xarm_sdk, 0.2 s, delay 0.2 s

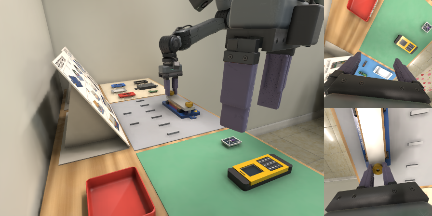R 264 -254 56, 0 0 -100, 99 -15 0, 27. L 548 326 216, 5 -3 -100, -98 -18 -4, 94. Base. Camera 776 464 311, -50 -79 -35, -83 55 -5
right.set_servo_cartesian([264.0, -254.1, 55.6, -179.9, -0.1, 81.3])
right.set_gripper_position(244)
left.set_servo_cartesian([548.5, 326.1, 216.0, -177.7, -2.4, -80.0])
left.set_gripper_position(850)
base.move(0.0, 0.0, 0.0)

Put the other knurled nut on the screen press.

right.set_servo_cartesian([264.0, -252.1, 54.5, -179.9, -0.1, 47.7])
right.set_gripper_position(353)
left.set_servo_cartesian([548.6, 326.6, 216.2, -177.7, -2.3, -80.0])
